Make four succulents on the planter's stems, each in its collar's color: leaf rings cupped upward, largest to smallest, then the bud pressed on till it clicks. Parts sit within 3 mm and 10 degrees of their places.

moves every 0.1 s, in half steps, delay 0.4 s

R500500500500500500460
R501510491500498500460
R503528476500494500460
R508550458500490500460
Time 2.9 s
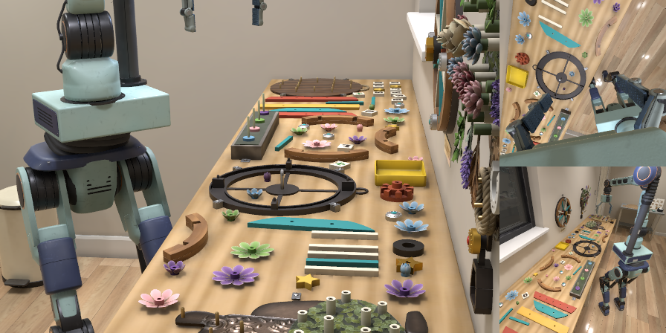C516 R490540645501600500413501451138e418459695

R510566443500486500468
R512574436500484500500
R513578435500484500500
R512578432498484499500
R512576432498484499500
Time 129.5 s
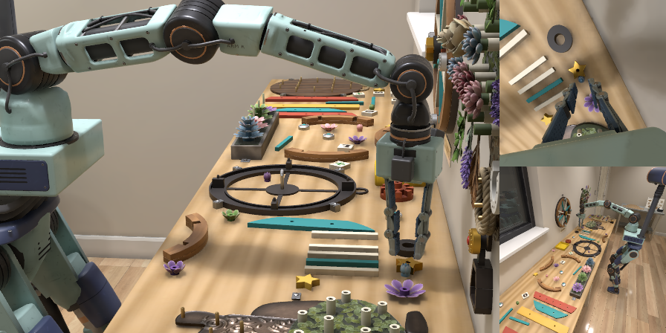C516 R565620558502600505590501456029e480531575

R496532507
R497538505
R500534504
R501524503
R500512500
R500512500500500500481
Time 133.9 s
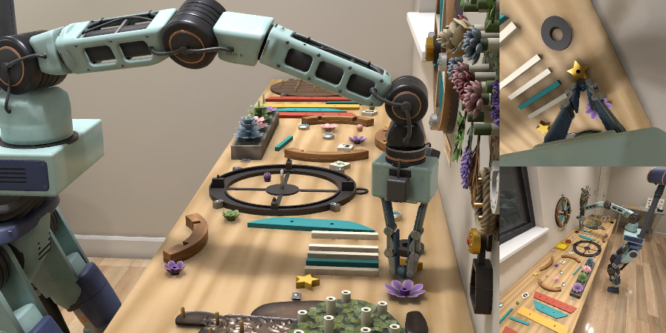C516 R563629558502600505589500455016e480533574

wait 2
R487478501
R472454504
R457428508
R448420519
R446426544
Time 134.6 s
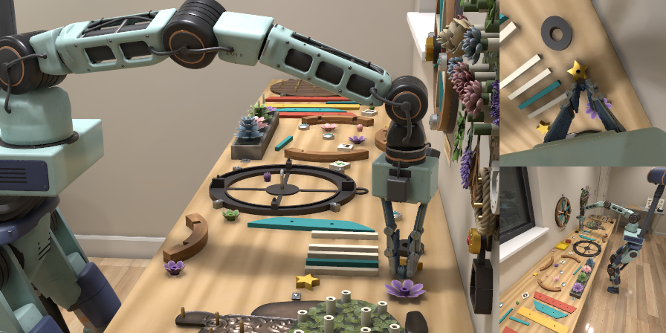C516 R563628558502600505589500455016e479530573

R451444571
R460464590499502502500e470430526
R468478600502504501500e480446532
R472490605502506501500e489458540
R474494606
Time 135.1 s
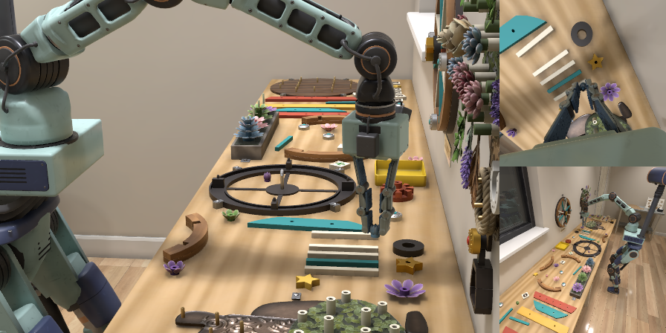C516 R550609567503600505589499455016e468504573

R475494604499504502500
R475494607502504501500
R475494604502504501500
R474494606502506501500
R475494607500506500500
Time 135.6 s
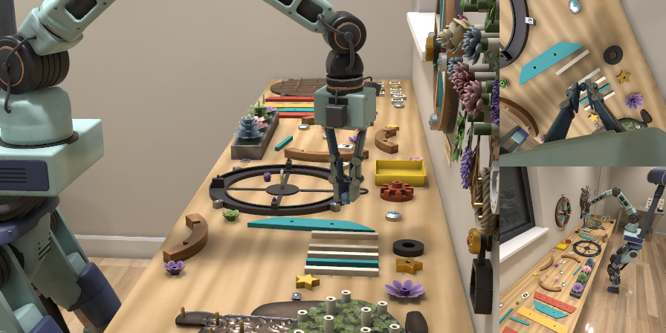C516 R542606595503600504587499451016e464491585

R475494604500504500500
R475494604502504501500
R475494604502504501500
R476494603500504500500
R475494604500504500500
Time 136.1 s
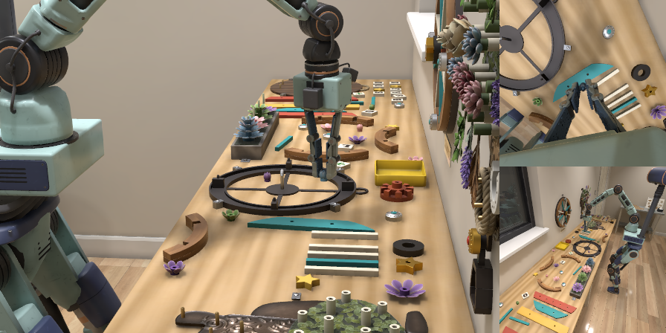C516 R535604624503600504585499447016e463485599

R474494606502504501500
R475494607502506501500
R476494606
R475494604500504500500
R475494604501504498500
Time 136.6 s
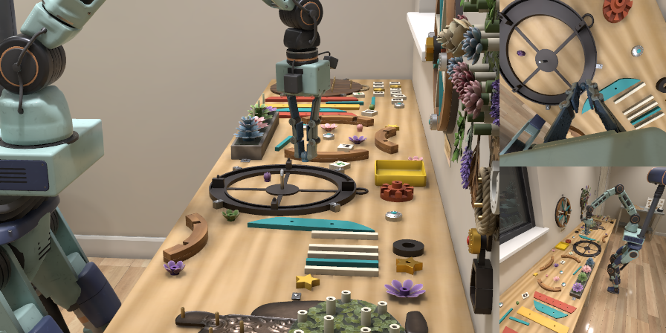C516 R527602653503600504583500444016e462483613

R476494603503504499500
R475494604502506501500
R475494607500506500500
R474494609501504498500
R475492607501504498500
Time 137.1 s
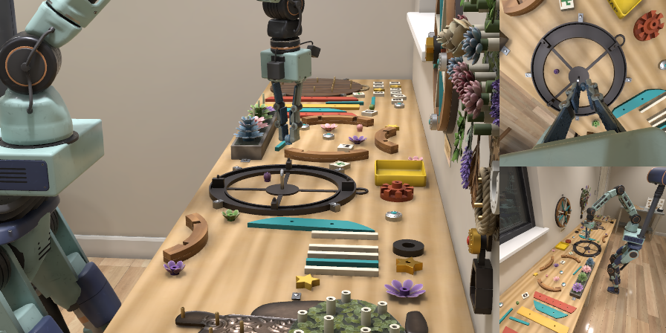C516 R520601681503600504580500440016e462485628

R475494607502504501500
R475494607502504501500e502534560
R476494603501506498500e499536561
R475494604501506498500
R475496604501504498500
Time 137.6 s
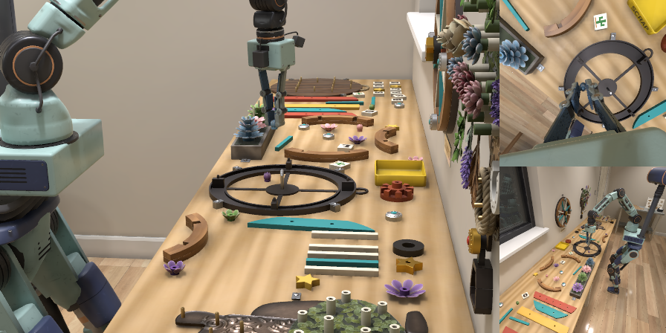C516 R513599710503600504577500436016e462491645

R475494607502504501500
R476494603502504501500
R477496597501504498500
R483496579501504498500
R489496555
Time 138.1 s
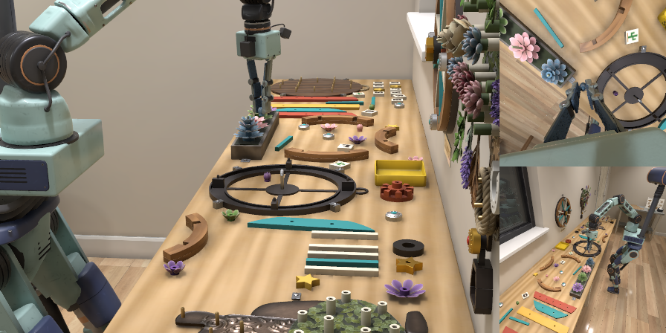C516 R506597738503600504574500433016e460503663

R496498528
hold
hold
hold
hold
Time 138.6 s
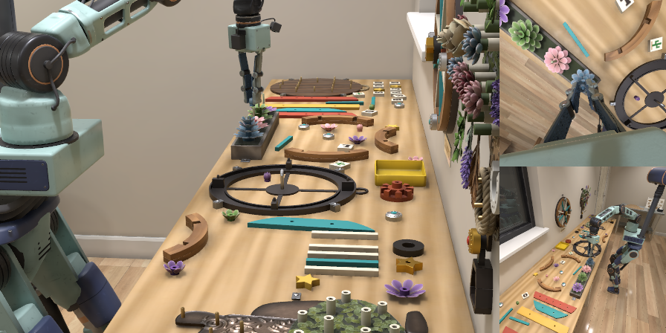C516 R502596756503600504573500431016e456518678

R489512491
R480524483
R482524487
R494518494
R500516500
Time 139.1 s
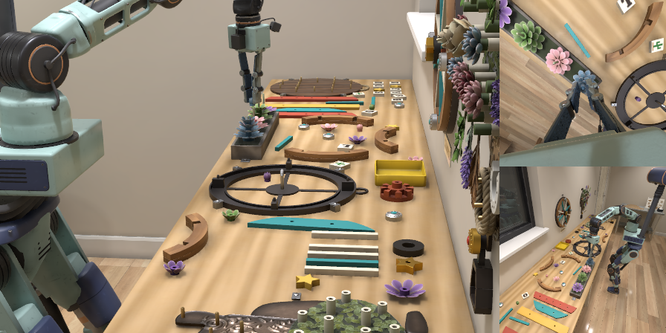C516 R501597756503600504573500431016e456517677

R502514501
R500512500
R500510500
hold
hold
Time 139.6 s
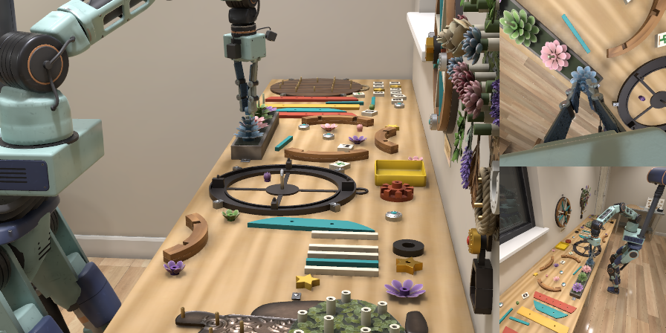C516 R499603754503600504573501431016e456514675

hold
R500506500
R500514500
R500520500500502500500
R501524503
hold
